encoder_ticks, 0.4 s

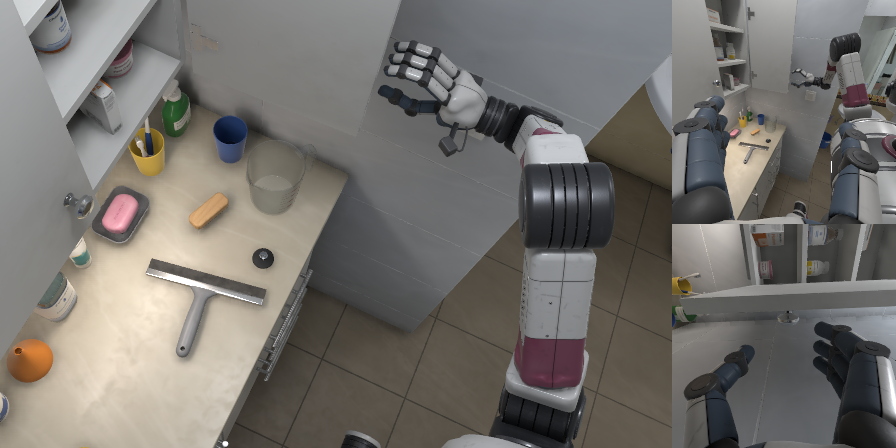R joints 156 18 -70 115 -66 91 41, 442 -597 532, 100 5 1, -1 4 100, 69, tips 0 -44 145, 23 42 146, 0 42 147, -23 43 147. L joints 159 89 75 140 -30 -36 79, 277 139 649, 32 -95 -7, -95 -32 0, 126, tips 0 76 145, 23 -74 147, 0 -74 147, -23 -74 147. Torso joints 332. Camera 377 73 1423, 5 -41 -91, -91 -40 13
3827,2249,1256,3355,1297,3080,2513,69,0,-44,145,23,42,146,0,42,147,-23,43,147,3853,3063,2904,3638,1702,1644,2948,126,0,76,145,23,-74,147,0,-74,147,-23,-74,147,332

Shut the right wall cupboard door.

3790,2227,1324,3303,1335,3037,2576,69,0,-44,145,23,43,147,0,43,147,-23,43,147,3853,3064,2903,3639,1703,1643,2946,126,0,76,145,23,-74,147,0,-74,147,-23,-74,147,332
